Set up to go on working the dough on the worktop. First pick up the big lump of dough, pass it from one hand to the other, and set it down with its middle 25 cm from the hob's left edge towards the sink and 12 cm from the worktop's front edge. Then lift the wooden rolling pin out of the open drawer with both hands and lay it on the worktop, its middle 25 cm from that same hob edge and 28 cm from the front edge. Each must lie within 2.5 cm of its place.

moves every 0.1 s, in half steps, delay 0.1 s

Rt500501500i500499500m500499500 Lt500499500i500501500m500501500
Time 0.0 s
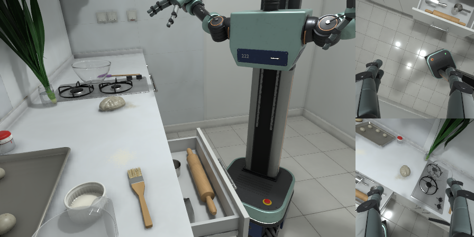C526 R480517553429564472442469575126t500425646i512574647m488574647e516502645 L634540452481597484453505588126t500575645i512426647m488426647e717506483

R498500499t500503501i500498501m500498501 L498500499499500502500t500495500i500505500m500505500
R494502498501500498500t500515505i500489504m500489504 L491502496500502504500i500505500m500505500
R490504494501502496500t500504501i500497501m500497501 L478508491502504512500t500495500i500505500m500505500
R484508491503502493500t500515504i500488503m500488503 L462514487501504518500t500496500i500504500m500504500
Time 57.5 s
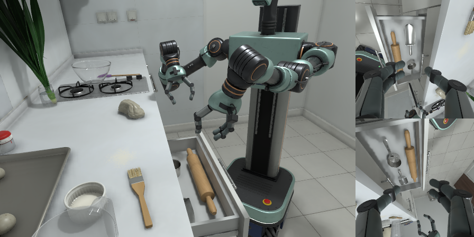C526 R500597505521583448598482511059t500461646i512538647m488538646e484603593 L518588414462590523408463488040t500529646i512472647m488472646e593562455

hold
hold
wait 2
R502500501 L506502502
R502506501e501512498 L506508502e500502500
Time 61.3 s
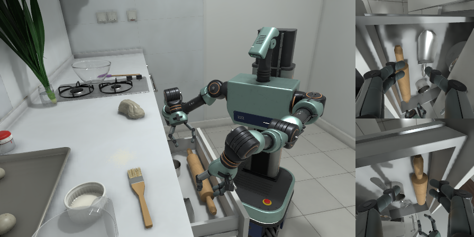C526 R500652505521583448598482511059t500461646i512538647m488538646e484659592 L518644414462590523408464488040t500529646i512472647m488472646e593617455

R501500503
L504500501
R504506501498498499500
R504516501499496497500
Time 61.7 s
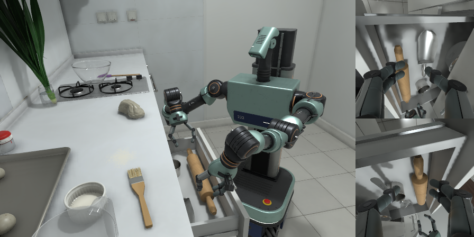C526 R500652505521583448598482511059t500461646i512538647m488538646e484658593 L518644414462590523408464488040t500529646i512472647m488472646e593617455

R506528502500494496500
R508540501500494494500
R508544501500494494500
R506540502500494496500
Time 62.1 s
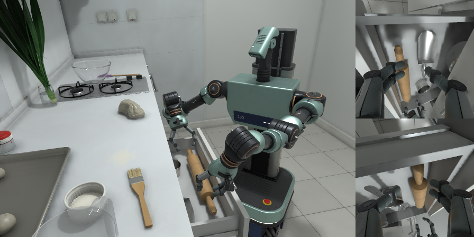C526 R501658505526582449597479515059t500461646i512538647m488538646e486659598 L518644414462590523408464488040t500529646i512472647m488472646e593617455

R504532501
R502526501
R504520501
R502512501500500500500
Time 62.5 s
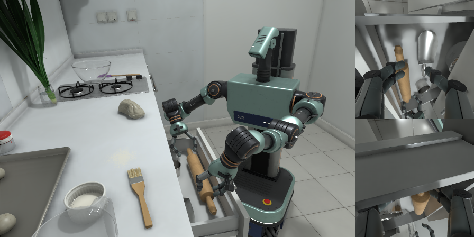C526 R502666505529581449596476517059t500461646i512538647m488538646e489662601 L518644414462590523408464488040t500529646i512472647m488472646e593617455

R502504501
hold
hold
hold
hold
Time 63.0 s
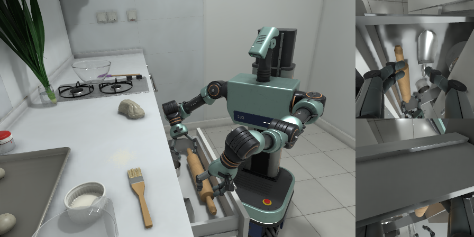C526 R502668505529581449596476517059t500461646i512538647m488538646e489662602 L518644414462590523408464488040t500529646i512472647m488472646e593617455

hold
R499500502
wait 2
Rt500502500i500498500m500498500
R499498502t500505500i500495500m500495500
R497498501500502500500t500505500
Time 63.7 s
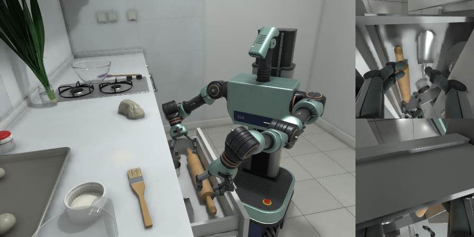C526 R502668505529581449596476517059t500461646i512538647m488538646e489662603 L518644414462590523408464488040t500529646i512472647m488472646e593617455

Rt500505500i500495500m500495500
R497498501t500505500i500501500m500501500
R497498501t500505500
R497498501500502500500t500505500
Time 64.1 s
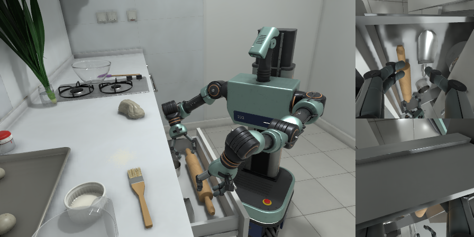C526 R501668505529581449596476516049t500467646i512533647m488533647e489661603 L518644414462590523408464488040t500529646i512472647m488472646e593617455

Rt500506500
R499498502t500506500
R499498502t500506500
Rt500506500
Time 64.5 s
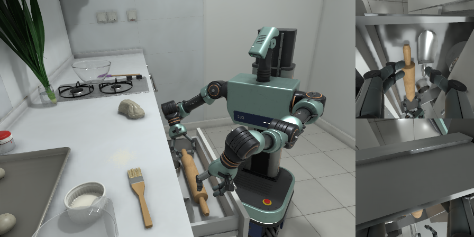C526 R500668505529581449596476516044t500474646i512536647m488536647e489661604 L518644414462590523408464488040t500529646i512472647m488471646e593617455

Rt500503499i500498500m500498500
Rt500508497i500492499m500492499
Rt500515494i500485498m500485498
Rt500503501i500495500m500495500
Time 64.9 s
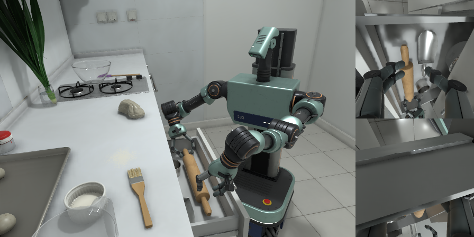C526 R500668505529581449596476516036t500480645i512534646m488534646e489660604 L518644414462590523408464488040t500529646i512472647m488472646e593617455

Rt500499503i500496501m500501501
Rt500493503i500497501
Rt500496501
Ri500495500
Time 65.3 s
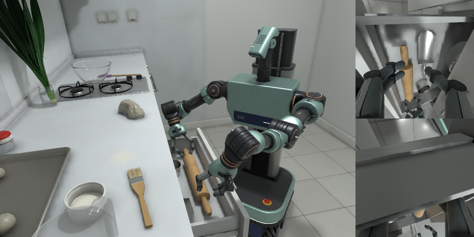C526 R500668505529581449596476516026t500484645i512525647m488529647e489660604 L518644414462590523408464488040t500529646i512472647m488472646e593617455

Ri500495500
Rt500502500i500499500m500498500
Rt500510496i500493497m500492498
Rt500518492i500487495m500486496
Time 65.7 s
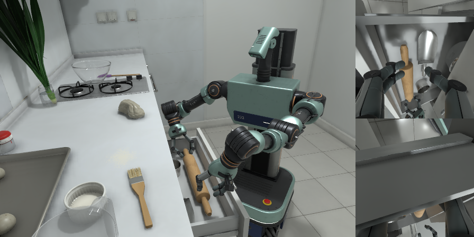C526 R500668505529581449596476516027t500481646i512522647m488530647e489660604 L518644414462590523408464488040t500529646i512472647m488472646e593617455

Rt500519491i500484495m500484496
Ri500486495m500489497
Rt500517493i500484495m500488497 L503502503
R504496501500502500500 L500510506501500498500
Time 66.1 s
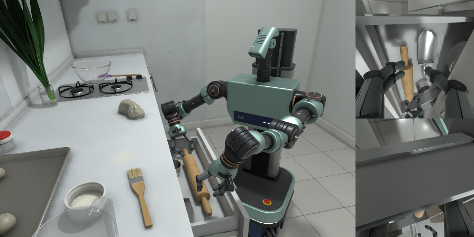C526 R500668505529581449596476516016t500488643i512519646m488523645e489661604 L518644414462590523408464488040t500529646i512472647m488472646e593617455

R506496502 L497520512501500496500
R507496503500504500500 L496526516501500496500
R507496503500504500500 L496532516502500494500
R507496503500504500500 L494532515502500494500
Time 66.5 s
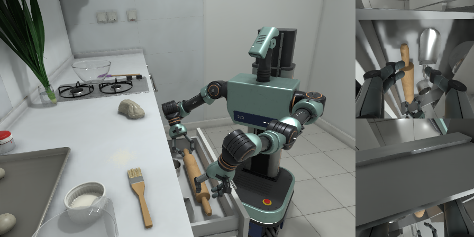C526 R501668505528581448596476514016t500488644i512519646m488523645e489660604 L517648416464590524407466488040t500529646i512472647m488471646e592619456

R507496503500504500500 L494530515501500496500
R507496503 L497528514501500496500
R507498503500502500500 L498520510501500496500
L500510506
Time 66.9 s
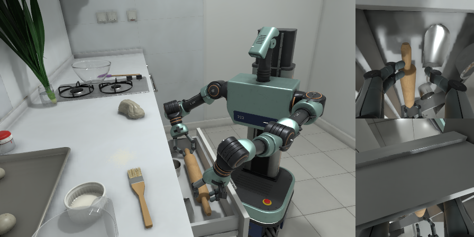C526 R502668506526581448596476511016t500488644i512519646m488523645e489659605 L515655419467591525406470488040t500529646i512472647m488472646e590621458

L500504504
R502496501
hold
hold
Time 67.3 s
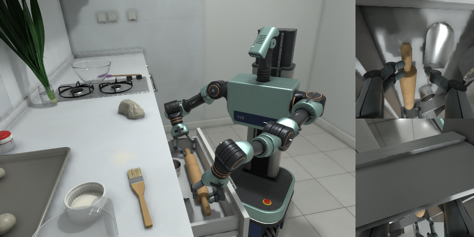C526 R503668506526581448596476511016t500488644i512519646m488523645e489659606 L515657420468591525405471487040t500529646i512472647m488472646e590621458

L504498501t500501499i500499500
L504502501
L503508503
L503510503500498500500
L503510503502498501500
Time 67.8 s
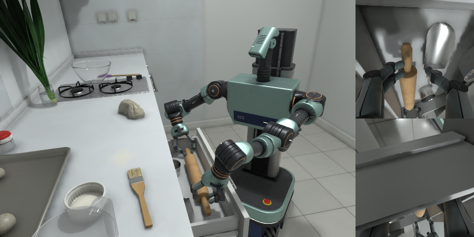C526 R503668506526581448596476511016t500488644i512519646m488523645e489660606 L515658420468591525405471488041t500530645i512472647m488472646e590622458

L503508503
L504510501
L504510501502498501500
L503510503
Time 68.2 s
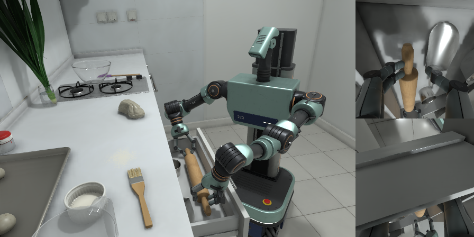C526 R503668506526581448596476511016t500488644i512519646m488523645e489660606 L515661420468591526405471486042t500530645i512472647m488472646e590625459

L504508501
L502508501
L502510501
L504510501
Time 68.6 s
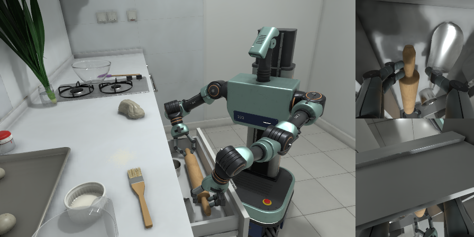C526 R503668506526581448596476511015t500488644i512519646m488523645e489660606 L515663420468591526406470485042t500530645i512471647m488472646e590626459

L504508501
L504508501
L502510501
L502510501
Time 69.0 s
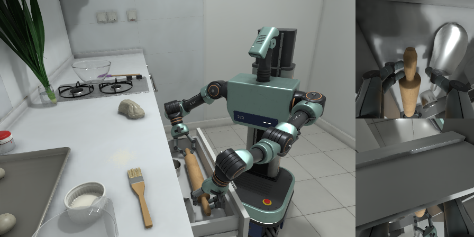C526 R503668506526581448596476511015t500488644i512519646m488523645e489660606 L515666420468591526406470485042t500530645i512471647m488472646e590628459

L504508501
L504508501
hold
hold
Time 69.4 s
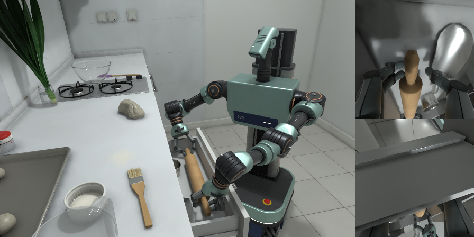C526 R503668506526581448596476511015t500488644i512519646m488523645e489660606 L515668420467591526406470485042t500530645i512471647m488472646e590629459

hold
Lt500496500i500505500m500505500
hold
Lt500496500i500505500
Lt500496500i500505500m500505500
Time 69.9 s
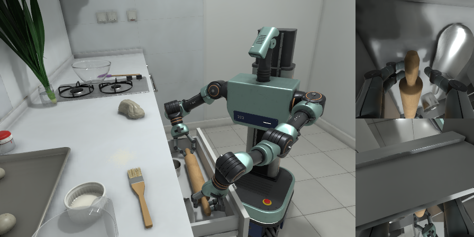C526 R503668506526581448596476511015t500488644i512519646m488523645e489660606 L515668420468591526406471485036t500527645i512474647m488475646e590629459

Lt500496500i500505500m500505500
Lt500496500i500505500
Lt500496500i500505500m500499500
Lt500496500i500505500
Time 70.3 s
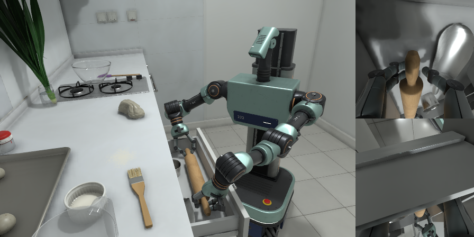C526 R503668506526581448596476511015t500488644i512519646m488523645e489660606 L515668420468591526406471485027t500523645i512480647m488478647e590629459

Lt500496501i500501500
Lt500496501
Lt500496500
Lt500494500
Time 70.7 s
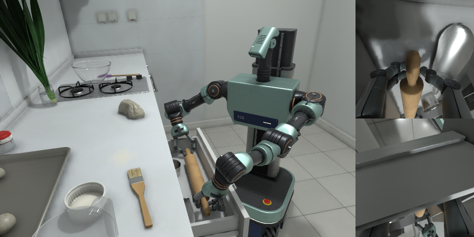C526 R503668506526581447596476511015t500488644i512519646m488523645e489660606 L515668420468591526406470485022t500518646i512481647m488477647e590629459

Lt500494500
Lt500495500
Lt500494500
Lt500493497i500507498m500506499
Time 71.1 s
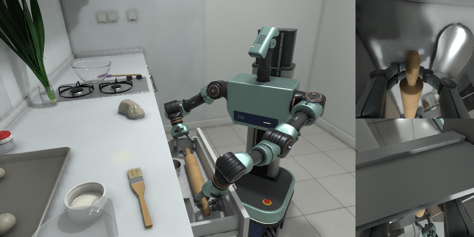C526 R503668506526581448596476511015t500488644i512519646m488523645e489660606 L515668420467591526406470485017t500513646i512481647m488477647e590629459

Lt500486492i500514495m500512496
Lt500481488i500519492m500517494
Lt500483490
Lt500490496i500510497m500514496
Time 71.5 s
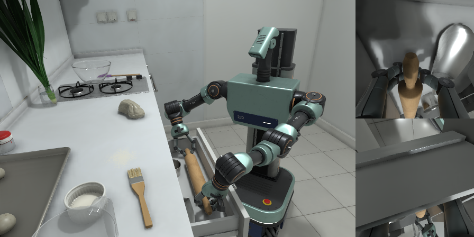C526 R503668506526581448596476511015t500488644i512519646m488523645e489660606 L515669420468591526406471485000t500502641i512490644m488483645e590630459

Lt500494498i500505499m500506499
Lt500497500i500503500m500503500
Lt500495497i500505498m500504498
Lt500496497i500505498m500504498
Lt500499500i500502500m500501500
L503494503t500500501
hold
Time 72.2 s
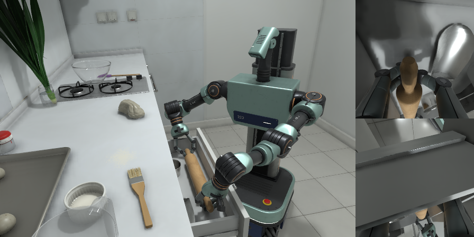C526 R503668506526581447596476511015t500488644i512519646m488523645e489659606 L515669420467591526406470485000t500499640i512492644m488488644e590630459

Lt500498500
Li500503499m500503499
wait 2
Lt500499500i500501500m500501500
Lt500501500i500499500m500499500
Lt500503500i500498500m500498500
Lt500504500i500497500m500497500
Lt500505500i500496500m500496500
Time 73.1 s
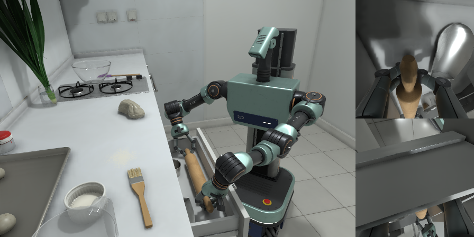C526 R503668506526581447596476511015t500488644i512519646m488523645e489659606 L515668420467591526406470485000t500501642i512491645m488484646e590630459

Lt500520502i500485501m500487500
Ri500484493 Lt500524502i500478500m500480499
Lt500521502i500478500m500480499
Li500489500m500492500
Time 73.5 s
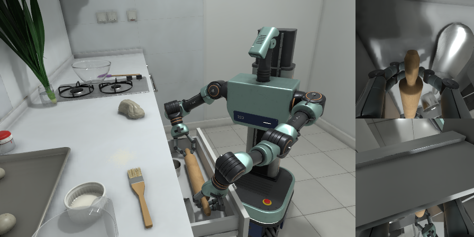C526 R503668506526581447596476511015t500488644i512519646m488523645e489660606 L515668420467591526406470485027t500518644i512477646m488472646e590630459

Li500501501m500501501
Li500505501
Lm500503501
Lm500502500
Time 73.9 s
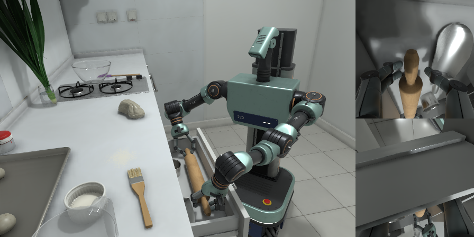C526 R503668506526581447596476511015t500488644i512519646m488523645e489660606 L515668420467591526406470485044t500529645i512469647m488466647e590629459

Lm500503500
Lm500504500
hold
hold
hold
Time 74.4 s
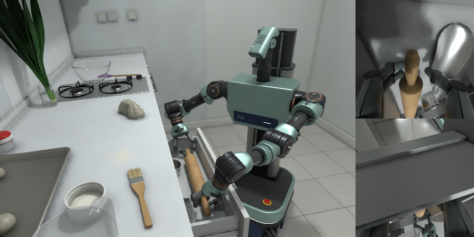C526 R503668506526581447596476511015t500488644i512519646m488523645e489660606 L515668420467591526406470485041t500529645i512471647m488471647e590630459

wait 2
L502494501
L502492501
L504490501
L504490501
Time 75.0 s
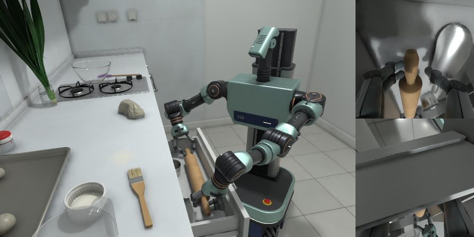C526 R503668506526581447596476511015t500488644i512519646m488523645e489660606 L515668420468591526406471485041t500529645i512471647m488471647e590629459

L502492501
L502494501
hold
hold
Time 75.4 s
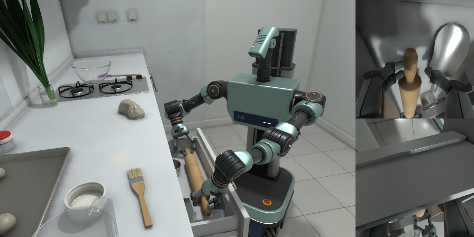C526 R503668506526581447596476511015t500488644i512519646m488523645e489660606 L515666420468591526406471485041t500529645i512471647m488471647e590628459

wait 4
L504500501
hold
hold
hold
Lt500496501i500505500m500506500
hold
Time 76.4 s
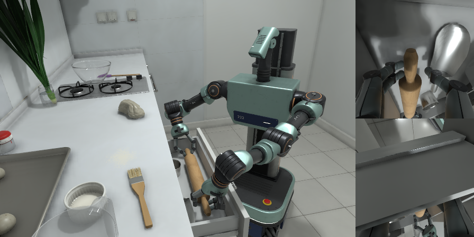C526 R503668506526581447596476511015t500488644i512519646m488523645e489660606 L515667420468591526406470485041t500529645i512471647m488471647e590628459

Lt500496501i500505500m500506500
Lt500495500i500501500m500501500
Lt500494500
Lt500494500
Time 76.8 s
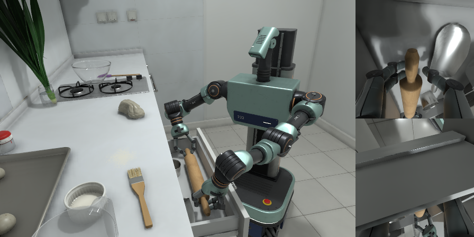C526 R503668506526581447596476511015t500488644i512519646m488523645e489660606 L515667420468591526406471485031t500523646i512475647m488475647e590628459

Lt500494500
Rt500517491m500489497 Lt500494500
Lt500494499m500500499
Lt500494500
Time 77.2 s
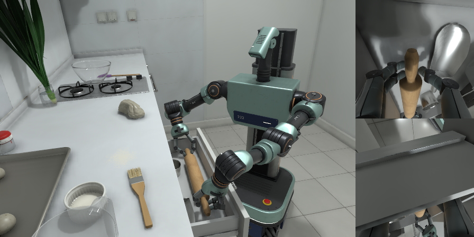C526 R503668506526581447596476511015t500488644i512519646m488523645e489660606 L515667420468591526406470485024t500516646i512475647m488475647e590628459

Lt500495500
Lt500495500
Lt500499500i500502500
Lt500492496i500508498m500507498
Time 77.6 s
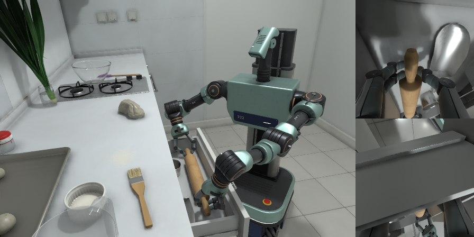C526 R503668506526581447596476511015t500488644i512519646m488523645e489660606 L515667420467591526406470485020t500511646i512474647m488474647e590628459

Lt500485492i500514496m500514496
Lt500480489i500518494m500518495
hold
Li500518494
hold
Li500517494
L502496501500500500500
hold
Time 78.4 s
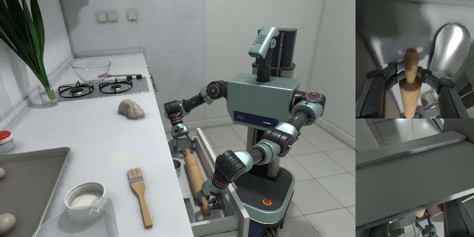C526 R503668506526581447596476511015t500488644i512519646m488523645e489660606 L515667420468591526406471485016t500509645i512477647m488476646e590628459

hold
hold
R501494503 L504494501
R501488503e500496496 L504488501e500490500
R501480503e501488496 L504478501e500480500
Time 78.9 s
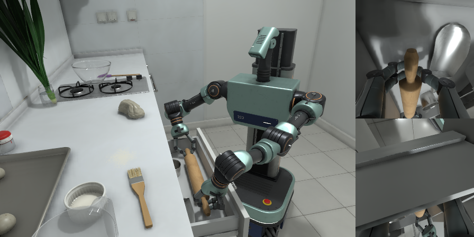C526 R503668506526581447596476511015t500488644i512519646m488523645e489659606 L515667420468591527405471485016t500509645i512477646m488476646e590627459

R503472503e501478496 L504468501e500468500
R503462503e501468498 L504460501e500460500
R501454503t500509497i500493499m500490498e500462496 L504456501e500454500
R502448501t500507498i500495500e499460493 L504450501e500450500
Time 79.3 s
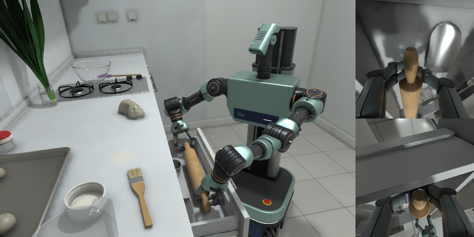C526 R503663506526581448596476511000t500500638i512507641m488516644e488654606 L514661420468591526406471485015t500509645i512476646m488477646e590622459

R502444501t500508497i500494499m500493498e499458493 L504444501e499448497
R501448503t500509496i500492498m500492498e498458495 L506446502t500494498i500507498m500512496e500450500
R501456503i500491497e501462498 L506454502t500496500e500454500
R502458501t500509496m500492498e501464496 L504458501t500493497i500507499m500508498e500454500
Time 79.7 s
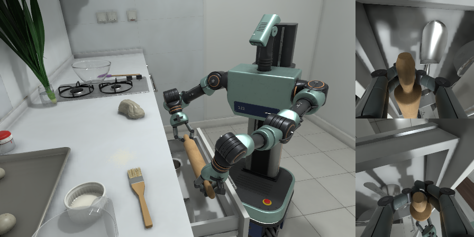C526 R503652506526581448596476511000t500501640i512507643m488511643e488644605 L515650420468591526406471486000t500496638i512489642m488487644e590612459

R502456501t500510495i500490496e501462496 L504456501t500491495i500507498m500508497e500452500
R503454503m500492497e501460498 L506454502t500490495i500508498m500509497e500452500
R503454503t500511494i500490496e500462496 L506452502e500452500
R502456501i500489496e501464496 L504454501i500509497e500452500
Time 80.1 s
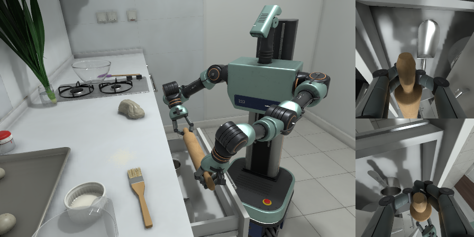C526 R503643506526581448596476511000t500502640i512507644m488510644e488635605 L515641420468591526406471486000t500495639i512490644m488488644e590603459

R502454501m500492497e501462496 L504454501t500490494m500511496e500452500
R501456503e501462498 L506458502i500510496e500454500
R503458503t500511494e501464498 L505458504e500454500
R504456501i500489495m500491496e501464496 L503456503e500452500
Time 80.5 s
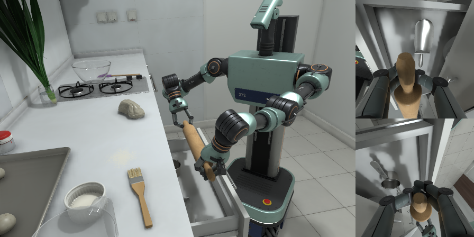C526 R502633506526581448596476511000t500502641i512506644m488510644e488626605 L515632420468591526406471486000t500494640i512490644m488488644e590594459

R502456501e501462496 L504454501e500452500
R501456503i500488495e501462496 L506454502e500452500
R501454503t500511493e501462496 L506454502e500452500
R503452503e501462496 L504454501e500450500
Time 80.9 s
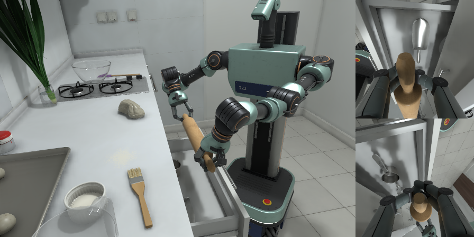C526 R502625506526581448596476511000t500503641i512506644m488510644e488617605 L514623420468591526406471486000t500494640i512490644m488489644e590585459

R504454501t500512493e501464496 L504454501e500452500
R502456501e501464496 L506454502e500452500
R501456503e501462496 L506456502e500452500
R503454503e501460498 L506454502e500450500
